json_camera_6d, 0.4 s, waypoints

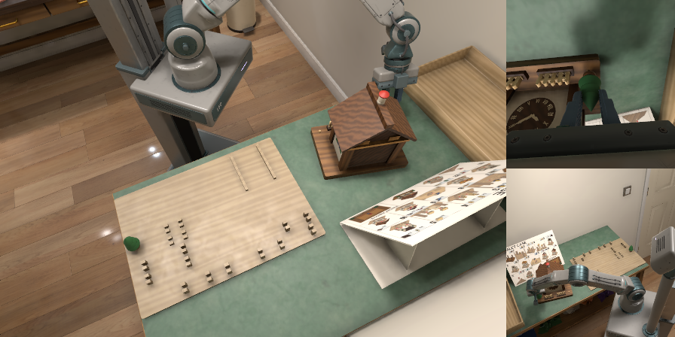R 413 -188 936, 12 78 61, 99 -16 1, 24. Base. Camera 841, -6 -49 -87
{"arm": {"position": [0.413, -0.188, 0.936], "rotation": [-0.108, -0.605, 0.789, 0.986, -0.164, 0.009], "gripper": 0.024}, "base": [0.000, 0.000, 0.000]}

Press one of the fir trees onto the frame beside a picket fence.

{"arm": {"position": [0.412, -0.183, 0.940], "rotation": [-0.108, -0.601, 0.792, 0.986, -0.166, 0.008], "gripper": 0.000}, "base": [0.000, 0.000, 0.000]}
